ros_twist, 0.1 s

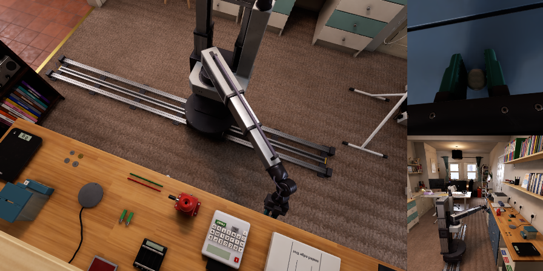R 691 524 64, 64 0 -77, 0 100 -1, 26. Base. Camera 827 221 1094, -36 -12 -92, -36 93 2

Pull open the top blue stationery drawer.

twist: {linear: {x: -0.128, y: 0.006, z: 0.000}, angular: {x: 0.00, y: 0.00, z: 0.00}}
gripper: {position: 0.000}
cmd_vel: {linear: {x: 0.000, y: 0.000}, angular: {z: 0.00}}
